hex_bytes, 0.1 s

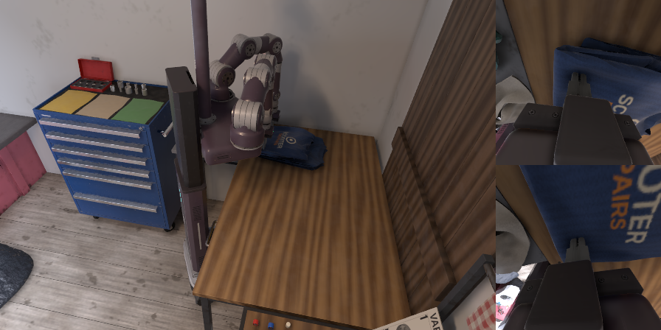R 112 998 1378, 0 100 0, 96 0 -28, 3. L 160 999 1547, 0 100 0, 96 0 -29, 3. Base. Camera 1865, 2 64 77, 100 -3 0

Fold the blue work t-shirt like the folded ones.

7F98167848078027F6E887F88087818047F87F1E87800800800
